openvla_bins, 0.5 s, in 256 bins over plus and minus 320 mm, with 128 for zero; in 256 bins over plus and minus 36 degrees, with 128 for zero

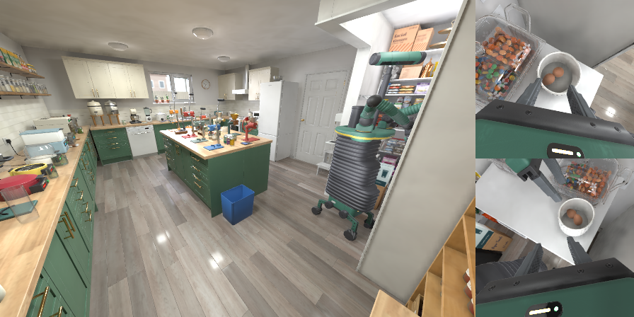R 1453 -44 1283, 52 82 23, -17 36 -92, 54. L 1630 37 1235, -25 97 -5, -83 -19 52, 56. Base. Camera 1530, 0 -93 -36

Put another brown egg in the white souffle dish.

128 128 128 128 128 128 126 141 114 135 118 114 131 131 128 128 128
